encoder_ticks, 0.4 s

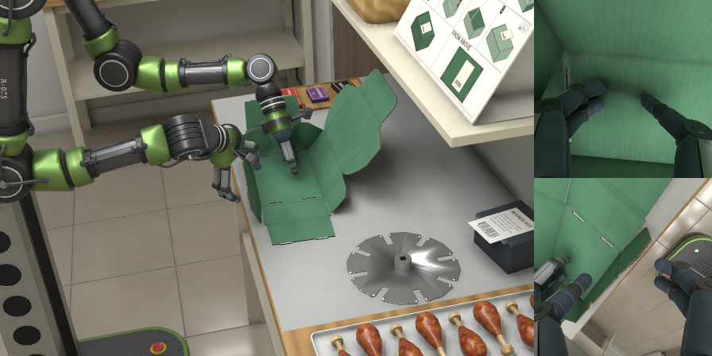R joints 0 -22 120 45 -52 127, 431 -128 97, 29 23 -93, -72 -58 -37, 74, tips 0 -46 145, 12 45 147, -12 45 146. L joints -15 13 78 36 -74 92, 569 40 21, 22 3 -98, -5 -100 -4, 43, tips 0 30 145, 12 -30 147, -12 -30 147. Torso joints 747. Base. Camera 288 -1529 996, 11 84 -54, 98 -18 -7
2049,1794,3413,2558,1457,3499,74,0,-46,145,12,45,147,-12,45,146,1881,2192,2940,2457,1201,3096,43,0,30,145,12,-30,147,-12,-30,147,747,0,0,2048

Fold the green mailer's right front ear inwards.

2046,1825,3313,2596,1512,3439,62,0,-40,145,12,40,147,-12,40,146,1878,2195,2908,2451,1224,3087,54,0,41,147,12,-31,147,-12,-29,148,746,0,0,2048
